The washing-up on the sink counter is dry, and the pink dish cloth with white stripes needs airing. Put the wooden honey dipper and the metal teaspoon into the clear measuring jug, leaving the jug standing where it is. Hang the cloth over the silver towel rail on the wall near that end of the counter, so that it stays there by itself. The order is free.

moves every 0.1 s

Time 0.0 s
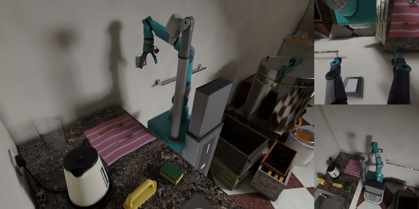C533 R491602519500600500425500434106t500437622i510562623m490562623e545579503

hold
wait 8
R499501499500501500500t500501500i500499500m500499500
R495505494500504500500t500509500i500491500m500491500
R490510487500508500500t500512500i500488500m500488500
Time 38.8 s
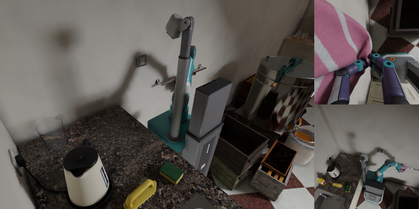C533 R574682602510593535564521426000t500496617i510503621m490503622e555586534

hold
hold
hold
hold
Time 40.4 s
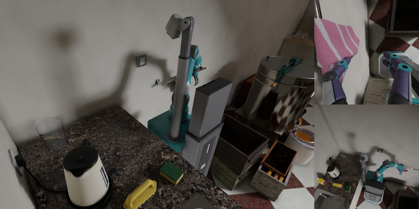C533 R584664596506594534565522427071t500457622i510542624m490542623e555582524

R518456497498499505500
R517458498498499505500
R513467498499499504500
R509477499499499503500
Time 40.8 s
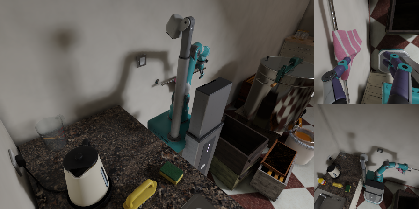C533 R590649595499595533564525428071t500457622i510542624m490542623e557582522

R505488500499500502500
hold
hold
hold
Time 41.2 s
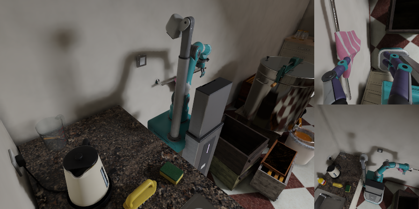C533 R591647595498595532564526427071t500457622i510542624m490542623e557582522

hold
hold
hold
hold
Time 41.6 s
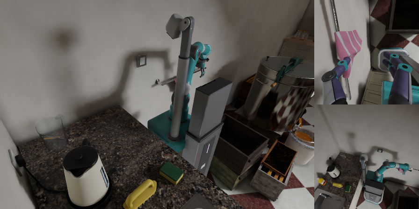C533 R591647595498595532564526427071t500457622i510542624m490542623e557582522

hold
hold
hold
hold
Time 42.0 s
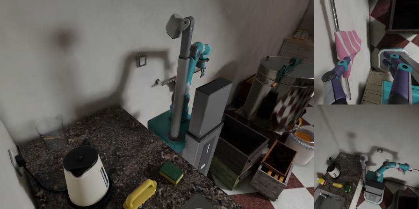C533 R591647595498595532564526427071t500457622i510542624m490542623e557582522

hold
hold
hold
hold
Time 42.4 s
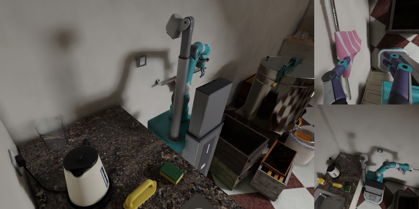C533 R591647595498595532564526427071t500457622i510542624m490542623e557582522

hold
hold
hold
hold
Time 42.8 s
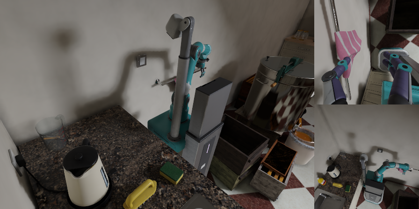C533 R591647595498595532564526427071t500457622i510542624m490542623e557582522

hold
hold
hold
hold
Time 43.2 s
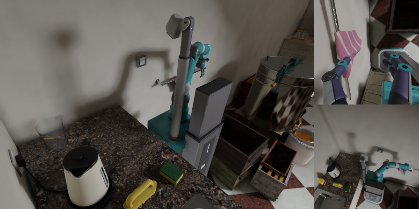C533 R591647595498595532564526427071t500457622i510542624m490542623e557582522

hold
hold
hold
hold
